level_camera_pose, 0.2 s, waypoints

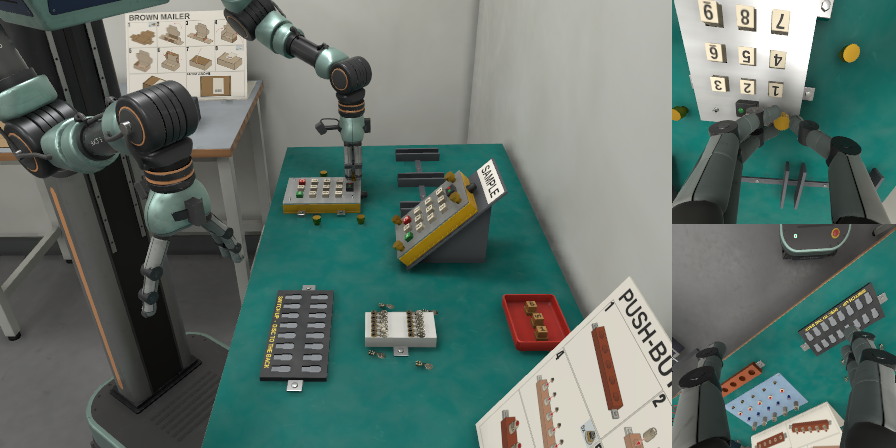R -218 476 628, 0 100 0, 61 0 80, 126, tips 0 -75 146, 12 74 147, -12 74 147. L 15 627 1217, 0 100 0, 0 0 100, 7, tips 0 13 145, 12 -11 146, -12 -12 147. Base. Camera 679, -2 54 84, 100 4 0
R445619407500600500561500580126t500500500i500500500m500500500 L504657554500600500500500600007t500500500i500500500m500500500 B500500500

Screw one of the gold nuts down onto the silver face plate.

L504657554500600500578500563000t500492497i500505498m500506497
